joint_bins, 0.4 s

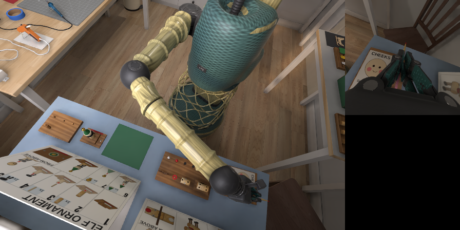R joints 96 -10 88 75 127 50 -44, 579 528 67, -33 66 -67, 89 45 0, 5. Torso joints 411. Base. Camera 825 258 734, -39 -24 -89, -66 75 8

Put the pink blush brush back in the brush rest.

126 128 126 128 126 128 128 0 128 128 128 128
